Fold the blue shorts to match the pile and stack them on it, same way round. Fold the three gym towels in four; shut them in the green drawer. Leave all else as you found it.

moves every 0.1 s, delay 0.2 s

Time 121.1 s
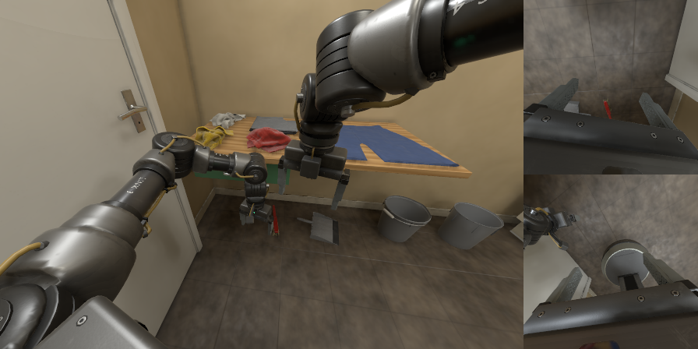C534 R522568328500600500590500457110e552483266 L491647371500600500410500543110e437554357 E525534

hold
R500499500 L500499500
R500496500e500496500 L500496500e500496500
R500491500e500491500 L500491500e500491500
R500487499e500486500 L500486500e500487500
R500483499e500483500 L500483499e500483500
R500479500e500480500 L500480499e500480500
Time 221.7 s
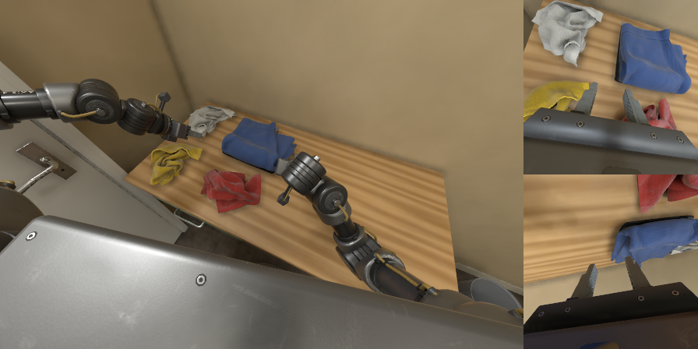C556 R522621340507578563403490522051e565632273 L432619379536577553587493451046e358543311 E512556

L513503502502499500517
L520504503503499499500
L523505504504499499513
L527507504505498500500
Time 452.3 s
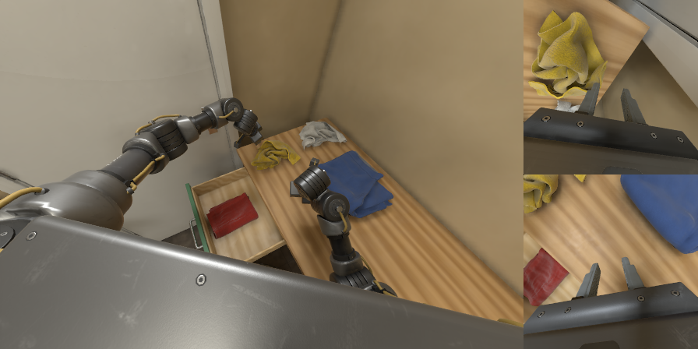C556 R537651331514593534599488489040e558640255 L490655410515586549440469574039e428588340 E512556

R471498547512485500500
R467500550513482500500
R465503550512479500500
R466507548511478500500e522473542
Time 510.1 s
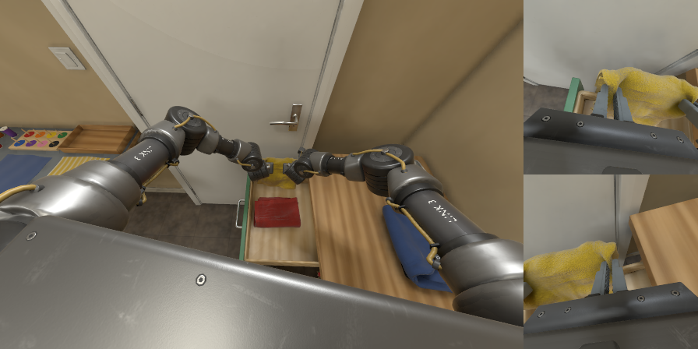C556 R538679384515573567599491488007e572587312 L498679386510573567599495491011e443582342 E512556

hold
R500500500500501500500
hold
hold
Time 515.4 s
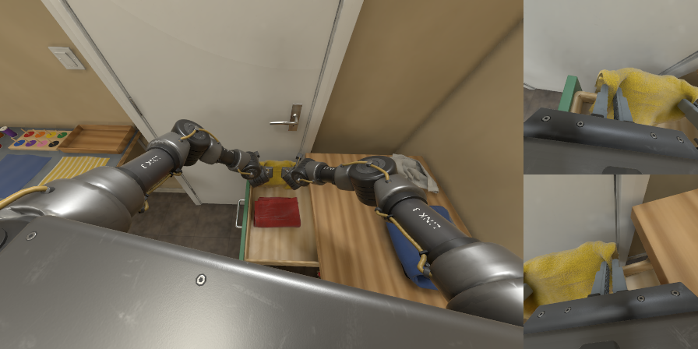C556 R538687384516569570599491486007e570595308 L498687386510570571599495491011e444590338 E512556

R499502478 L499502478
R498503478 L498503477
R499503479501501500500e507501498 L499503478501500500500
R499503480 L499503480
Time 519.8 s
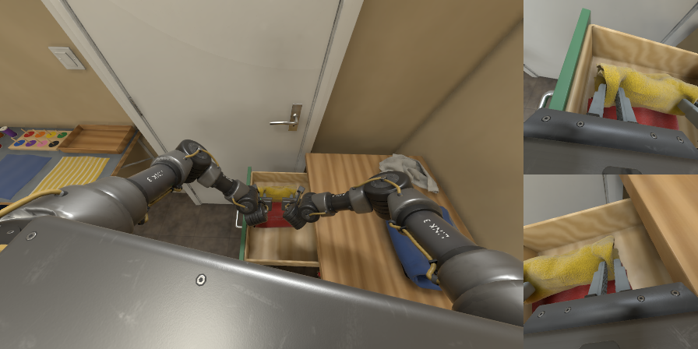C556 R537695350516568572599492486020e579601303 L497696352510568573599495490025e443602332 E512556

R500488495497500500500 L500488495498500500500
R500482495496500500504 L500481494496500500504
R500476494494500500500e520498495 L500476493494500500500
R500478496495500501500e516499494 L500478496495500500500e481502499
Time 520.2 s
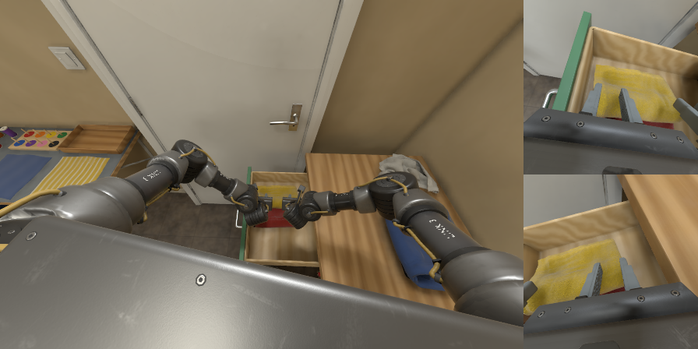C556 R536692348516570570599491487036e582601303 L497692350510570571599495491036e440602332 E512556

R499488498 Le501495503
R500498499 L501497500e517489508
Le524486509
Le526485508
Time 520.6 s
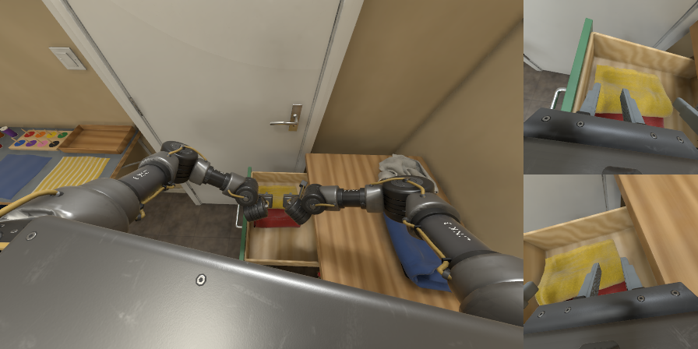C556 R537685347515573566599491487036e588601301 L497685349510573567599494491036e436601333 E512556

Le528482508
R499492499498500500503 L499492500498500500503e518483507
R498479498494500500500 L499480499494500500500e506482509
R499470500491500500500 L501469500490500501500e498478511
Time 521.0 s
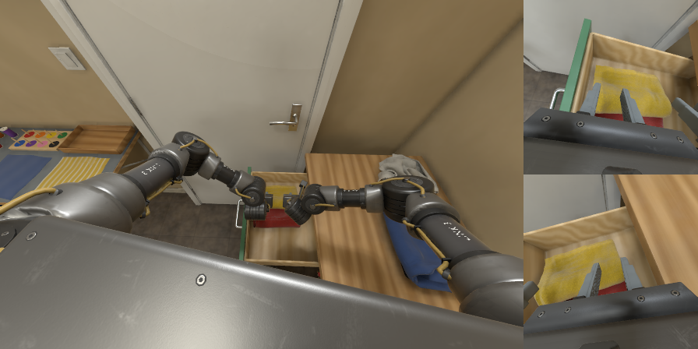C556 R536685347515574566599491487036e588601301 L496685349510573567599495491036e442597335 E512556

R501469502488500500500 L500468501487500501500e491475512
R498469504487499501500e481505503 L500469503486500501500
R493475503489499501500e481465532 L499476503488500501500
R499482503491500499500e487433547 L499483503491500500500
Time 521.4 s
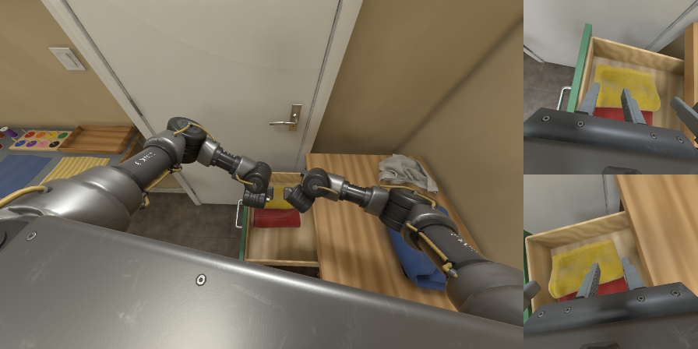C556 R536673347514582555599490489039e589607296 L496673349510582556599494491039e442588340 E512556

R507487503492502498500e492441536 L500487502493500500500
R507488502492502499500e495464519 L501487502494500500500e499481506
R503487501493501500500e496477511 L501486501494500501500e501478507
R501483502492500500500e496474511 L501483502492500501500e498476507
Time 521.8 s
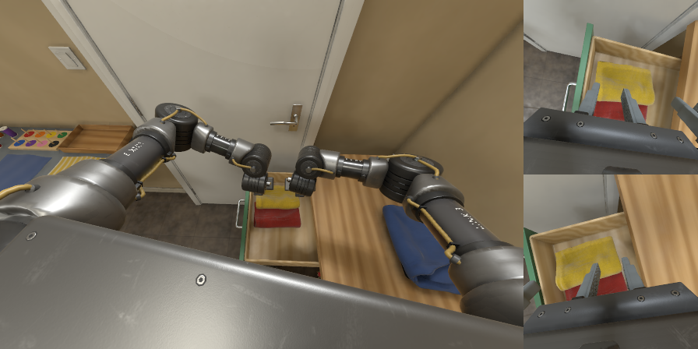C556 R537666348514588545599489490039e585589308 L497666350509589545599493492039e440579343 E512556

R500478503489500500500e494464514 L500478503489500500500e492475506
R499475504488500500500e493459514 L500475505488500500500e492473506
R499476504490500500500e494462511 L499477504490500500500e495472505
R499483502493500501500e495473507 L500483502494500500500e499476503
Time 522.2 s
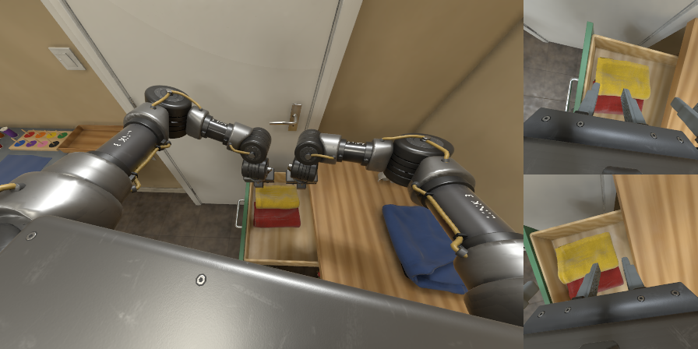C556 R536658349514593533599488492039e582578314 L496658351509594533600493493039e438570346 E512556

R501491501 L501491500497500500500
R501498500499500500500 L501497500
hold
hold
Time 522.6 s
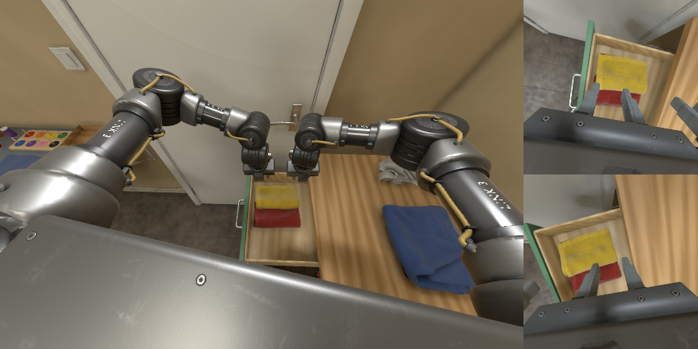C556 R536653350513596525599488493039e581566317 L496653352509596526600493494039e437561348 E512556

hold
hold
R510499501e507492500
R519499503500501500500e514487499
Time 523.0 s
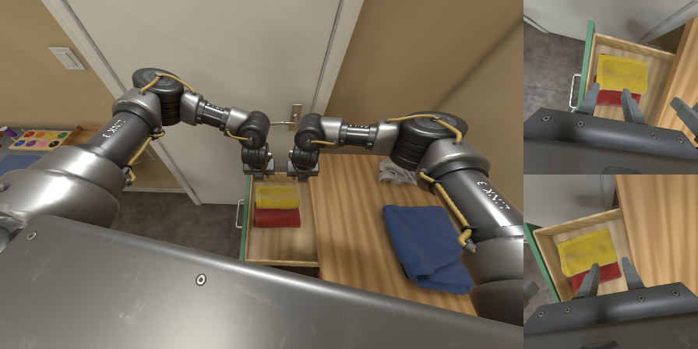C556 R536653350514596525599488493039e581567317 L497653352509596526600493494039e437561347 E512556

R527498505501502501500e519480498
R532498505501502501500e525483495
R539498505501503501500e530487492
R543498505501503501497e536494488
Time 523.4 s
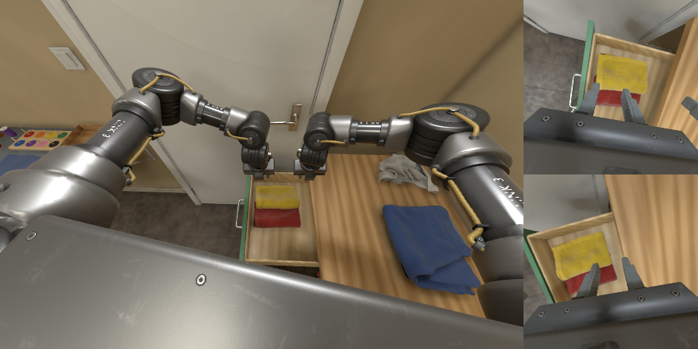C556 R544652352514596526599488491039e585562316 L497652352509596526600493494039e437561347 E512556

R547498506501503501500e536495486
R548498507501503501500e536497484
R549498507501503500500
R547497507501503500500
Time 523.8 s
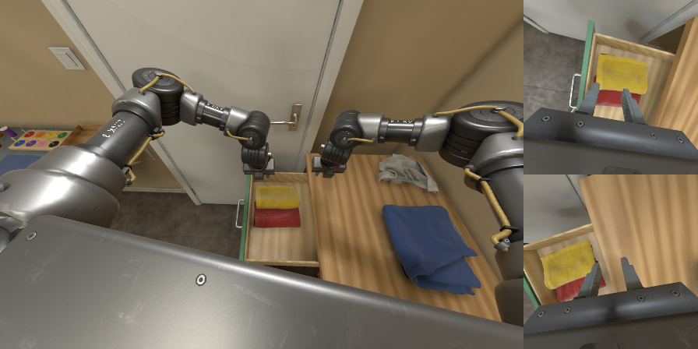C556 R562652354514596526599490487036e599558312 L497652352509596526600493494039e437561347 E512556

R548497508501503501500
R547498507501503501500
R547499506501503501500e524496483
R544501506501503500500
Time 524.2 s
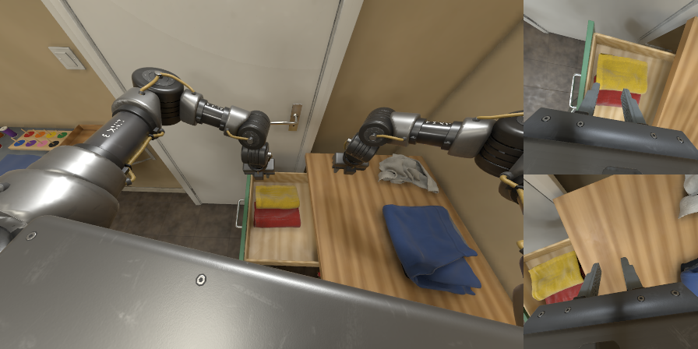C556 R582650357514595527598491482036e613557304 L497652352509596526600493494039e437560347 E512556

R542505507501503500500
R539510506501503500497
R537512506501503500500
R536514505501503500500
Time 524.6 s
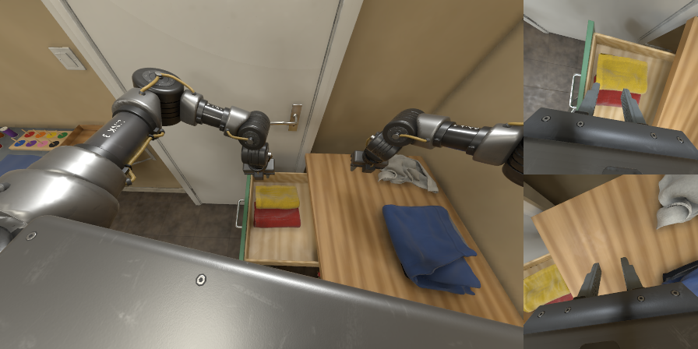C556 R600652360514595527597492478036e621557298 L497653352509596526600493494039e437561347 E512556

R535515505500503500500
R535515505500503500500e503507496
R535515505501504500500e502507497
R535514506501504499500
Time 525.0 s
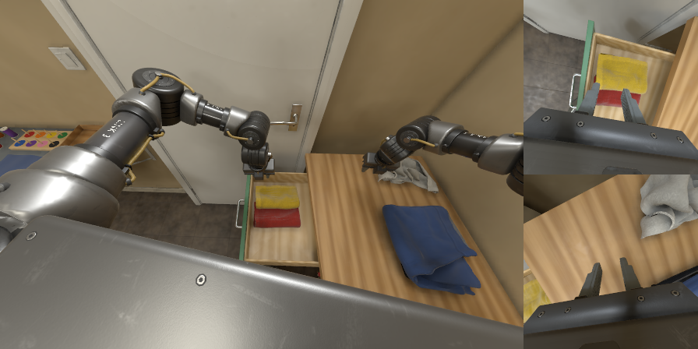C556 R615658362515595527596492474033e625561294 L496653352509596526600493494039e437561347 E512556

R534514505501503499500
R532514505501503500500
R530513504501503500500
R526511504
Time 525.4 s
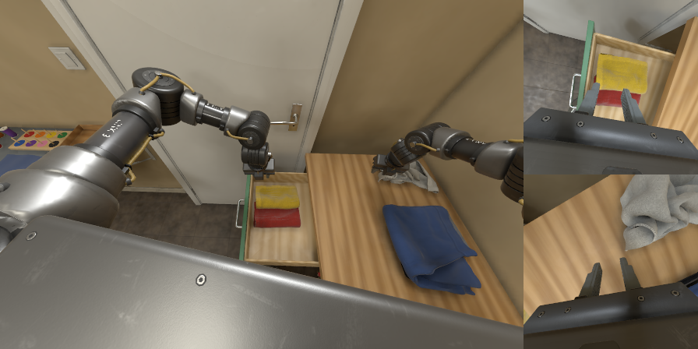C556 R631665364517595527595492469033e625566293 L496652352509596526600493494039e437561347 E512556

R521508503500502500500
R516506503
R509504502
hold
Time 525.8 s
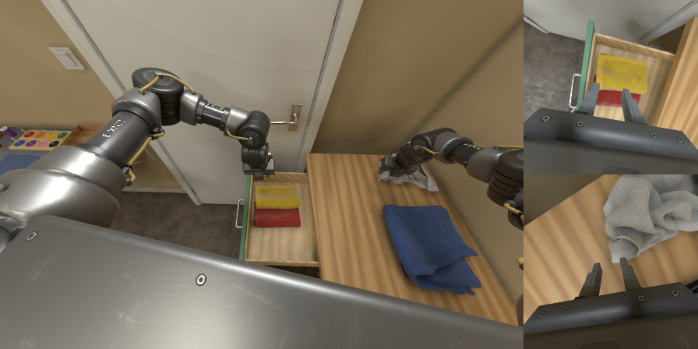C556 R640668365517595527594492466033e623569294 L496652352509596526600493494039e437561347 E512556

hold
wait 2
R500502500500500500497
R500506500
R499509500500499500500
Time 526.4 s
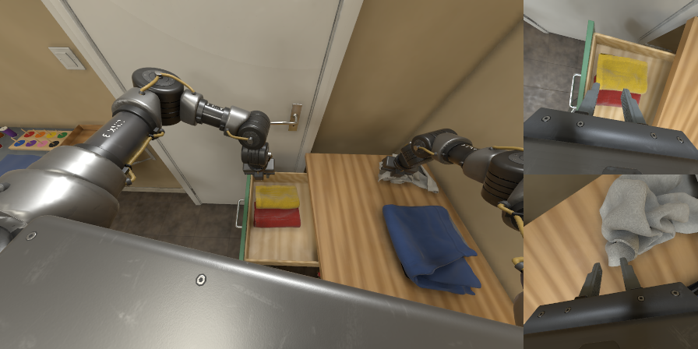C556 R641669366518595527594492466033e622571295 L496652352509596526600493494039e437561347 E512556

R499510500500498500500
R500510500500498500500
R499511500501498500500
R499512500501498500500
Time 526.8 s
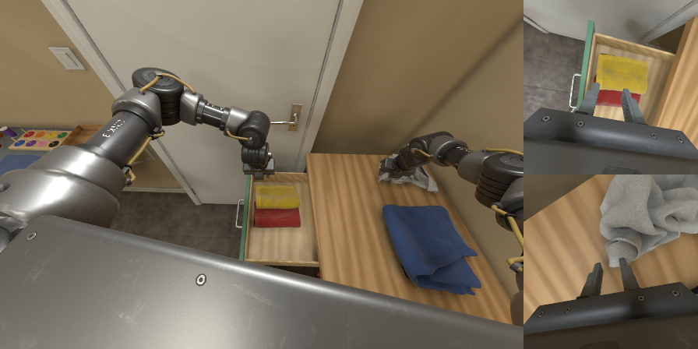C556 R641672366517595527594492467030e620573295 L496652352509596526600493494039e437561347 E512556

R500512500500498500497
R500511500500498500500
R499510500500498500500
R499509500
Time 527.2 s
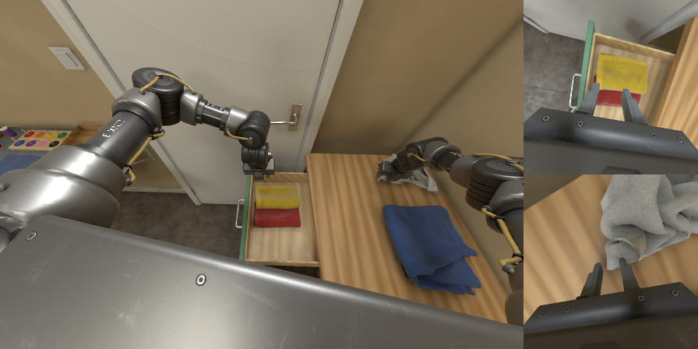C556 R641677366516595528595493470030e618577296 L496652352509596526600493494039e437561347 E512556

R499507500500499500500
R500505500
hold
hold
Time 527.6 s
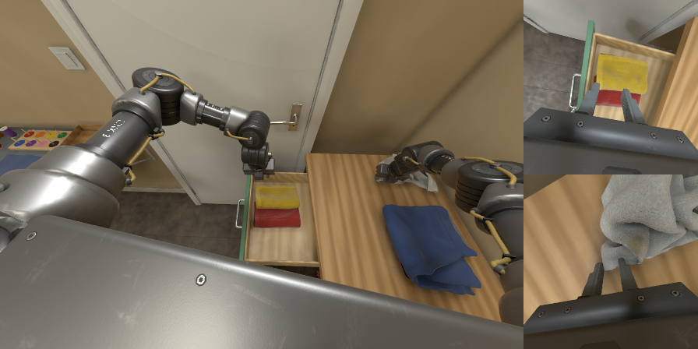C556 R641681366516595528596492472027e615581296 L497652352509596526600493494039e437561347 E512556

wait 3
R500501501
hold
hold
R500501500
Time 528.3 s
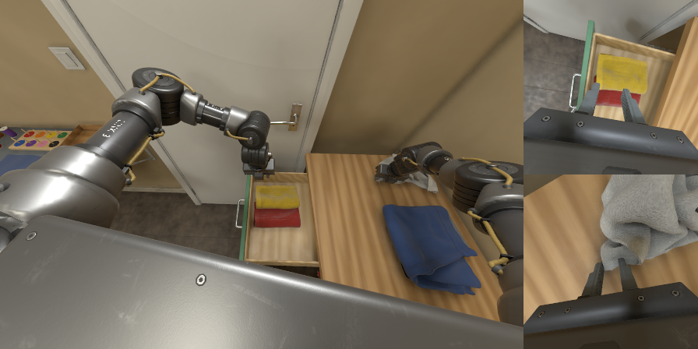C556 R641681366516595528596492472027e615581297 L496652352509596526600493494039e437561347 E512556

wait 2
R500501500
hold
R500501500
R500501500
hold
R500501500
hold
R500501500500500500493
R501501500
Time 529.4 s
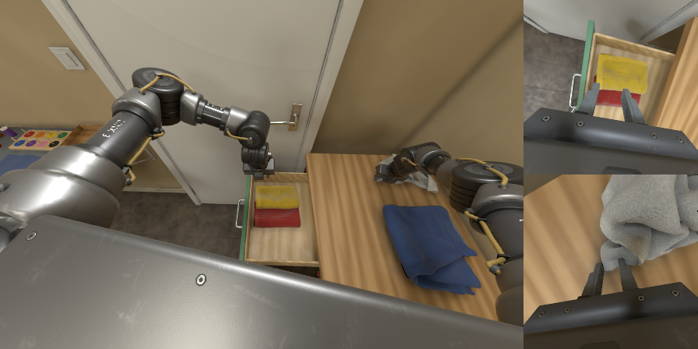C556 R641682366516595528596492472027e614582297 L497652352509596526600493494039e437561348 E512556

R502501500500500500490
R502501499499500499500
R502502499499500498494
hold
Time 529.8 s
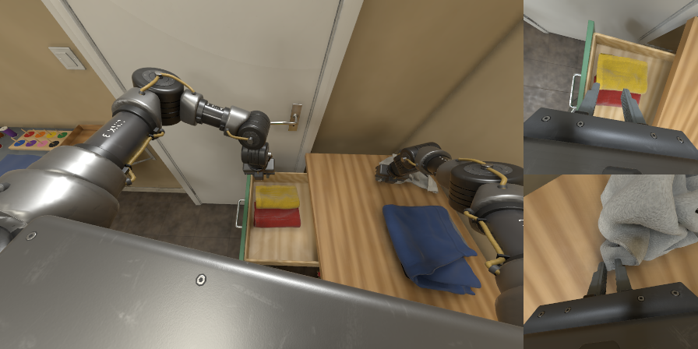C556 R642682366516595528596492472016e614582297 L497652352509596526600493494039e437561348 E512556

R502502500500500498494
R502501499499501498494
R502502499499501497500
hold
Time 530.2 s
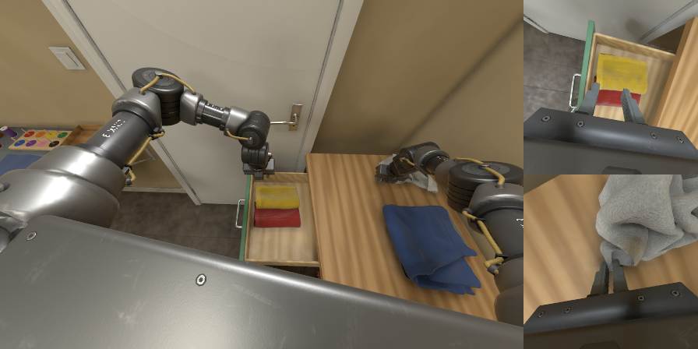C556 R643682366519594527595489472009e614582297 L497652352509596526600493494039e437561348 E512556

hold
hold
hold
hold
R500496500
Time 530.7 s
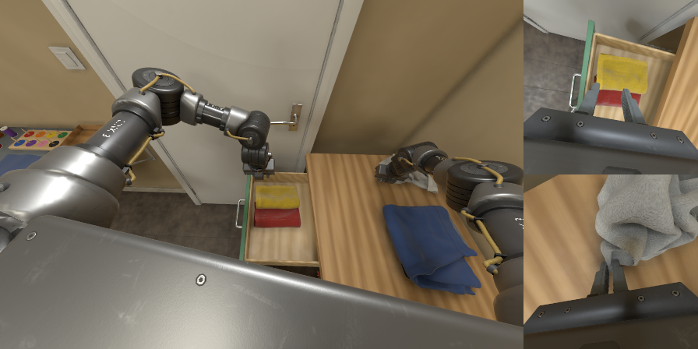C556 R643682366521594527595487471009e613582298 L497652352509596526600493494039e437561348 E512556

R499490499499499500500
R499484499500497500500
R498480498500497500500
R497475498500496500500
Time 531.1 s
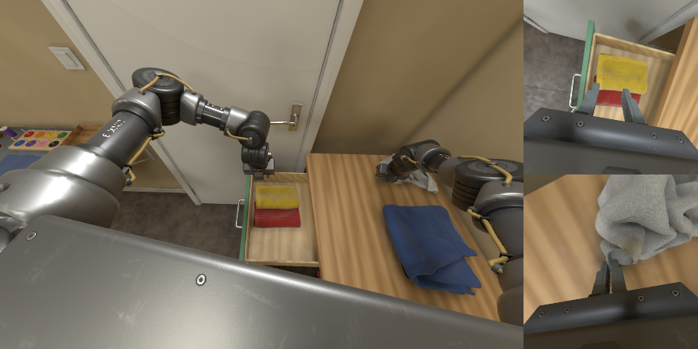C556 R642678366521594527595487473006e616578296 L496652352509596526600493494039e437561347 E512556

R495472499499496501500
R496470499500495501490
R495468499500495500500
R494466498499495500500e513472493
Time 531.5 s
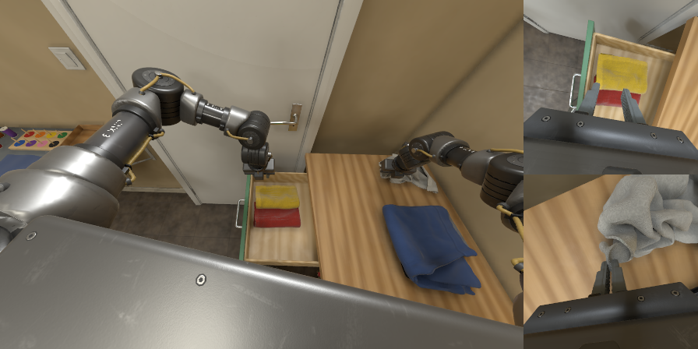C556 R641668365519594528597487478006e624569294 L497652352509596526600493494039e437561347 E512556

R492464497498493500500e510471496
R491461497498491499500e510469494
R490460496498490499500
R488458496497490499500
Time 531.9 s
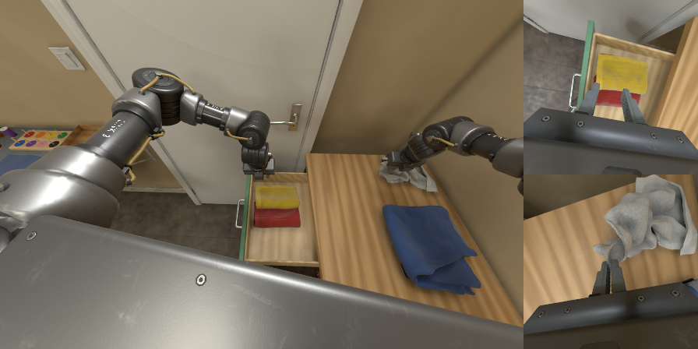C556 R638653364517594528598486488005e629558291 L496653352509596526600493494039e437561347 E512556

R488456496497489499500
R488456496497489499500
R488457496497489499500
R487457496497489499500e500470496
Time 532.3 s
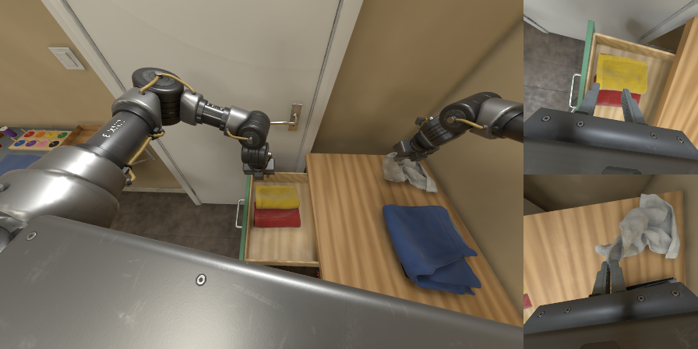C556 R633635363514595527599484503005e632546288 L496652352509596526600493494039e437561347 E512556

R487456496497489499500e498469497
R487456495497489499500
R485458494497489499500
R483459492497489500500
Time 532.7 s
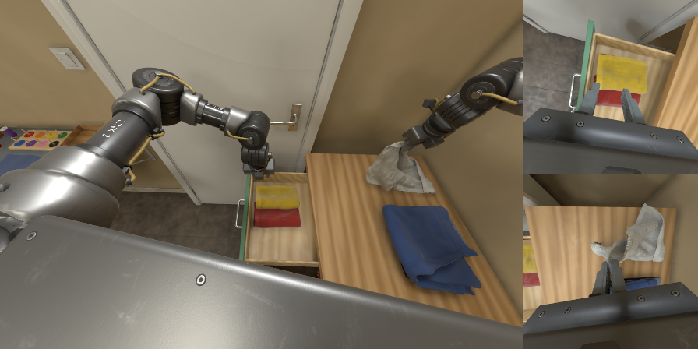C556 R629619361512596526597483517005e632537286 L496652352509596526600493494039e437561347 E512556

R481462491496489500500
R479463489496489500500e493471496
R477465488496489500500e491467495
R476465487496489500500e491469494
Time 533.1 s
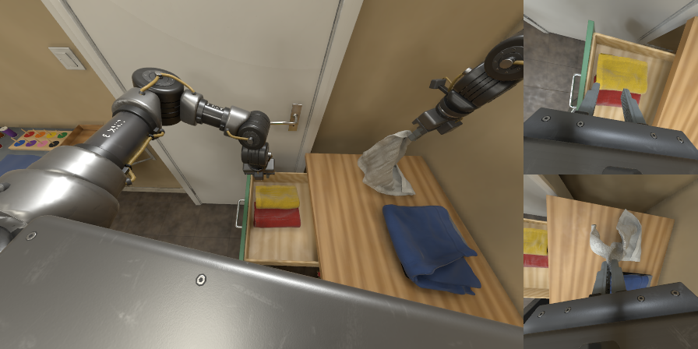C556 R621603358509597523593484533005e631527284 L496652352509596526600493494039e437561347 E512556

R476465487496489500500e489470495
R477465487496489500500e487468494
R478465487497489500500e487469493
R477465487497489500500e485469493
